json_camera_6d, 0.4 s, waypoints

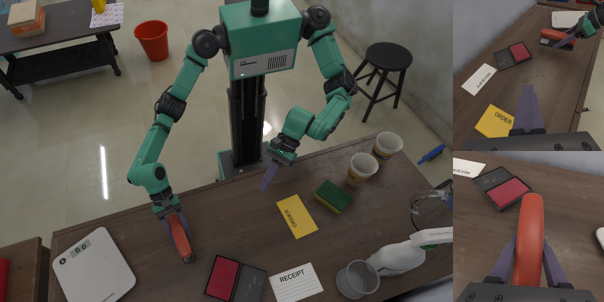R -147 277 892, 33 90 27, -90 39 -21, 40. L 114 111 851, -41 87 27, -78 -49 39, 0. Camera 936, -6 -57 -82
{"right": {"position": [-0.147, 0.277, 0.892], "rotation": [0.292, 0.179, -0.940, -0.899, 0.387, -0.205], "gripper": 0.040}, "left": {"position": [0.114, 0.111, 0.851], "rotation": [-0.474, 0.052, -0.879, -0.781, -0.486, 0.392], "gripper": 0.000}}

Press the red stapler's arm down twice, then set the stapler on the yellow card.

{"right": {"position": [-0.019, 0.204, 0.924], "rotation": [0.336, 0.156, -0.929, -0.869, 0.431, -0.242], "gripper": 0.030}, "left": {"position": [0.114, 0.110, 0.851], "rotation": [-0.474, 0.052, -0.879, -0.781, -0.486, 0.392], "gripper": 0.000}}
